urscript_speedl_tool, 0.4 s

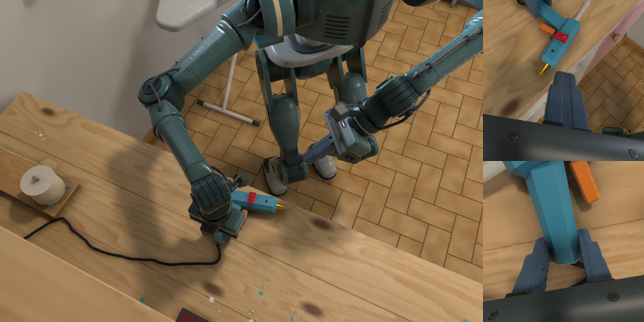R -84 855 294, 0 100 0, 90 0 -43, 32. L 114 719 407, -69 70 -19, -15 12 98, 0. Camera 879, -4 87 49, 100 4 0

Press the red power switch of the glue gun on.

speedl(in_tool([-0.003, 0.053, 0.000, 0.00, 0.00, 0.00]), a=5) # right
rq_move(205) # right
speedl(in_tool([0.000, -0.004, 0.074, 0.06, 0.25, -0.41]), a=5) # left
rq_move(254) # left
